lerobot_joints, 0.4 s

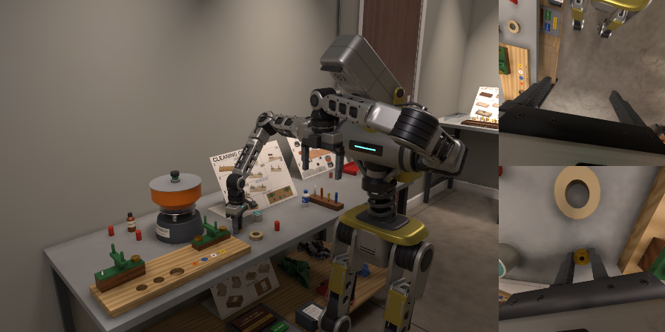R joints 84 98 -129 104 77 -47 78, 230 -498 15, 0 0 -100, 91 40 0, 28. L joints 116 9 -80 107 -62 95 -78, 276 -38 392, 0 0 -100, 0 100 0, 110. Torso joints 481. Base. Camera 1158 657 773, -62 -72 -31, -75 66 -3
{"right_j1.pos": 83.7, "right_j2.pos": 97.5, "right_j3.pos": -128.7, "right_j4.pos": 104.2, "right_j5.pos": 77.1, "right_j6.pos": -46.7, "right_j7.pos": 77.7, "right_grip.pos": 25, "left_j1.pos": 115.8, "left_j2.pos": 8.5, "left_j3.pos": -80.2, "left_j4.pos": 106.5, "left_j5.pos": -61.6, "left_j6.pos": 94.7, "left_j7.pos": -78.4, "left_grip.pos": 100, "t1.pos": 481.0, "forward.pos": 0.0, "left.pos": 0.0, "turn_left.pos": 0.0}

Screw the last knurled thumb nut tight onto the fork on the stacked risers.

{"right_j1.pos": 81.2, "right_j2.pos": 99.2, "right_j3.pos": -123.7, "right_j4.pos": 106.1, "right_j5.pos": 77.2, "right_j6.pos": -49.5, "right_j7.pos": 77.2, "right_grip.pos": 16, "left_j1.pos": 115.7, "left_j2.pos": 8.6, "left_j3.pos": -80.3, "left_j4.pos": 106.8, "left_j5.pos": -61.7, "left_j6.pos": 94.6, "left_j7.pos": -78.3, "left_grip.pos": 100, "t1.pos": 482.3, "forward.pos": 0.0, "left.pos": 0.0, "turn_left.pos": 0.0}
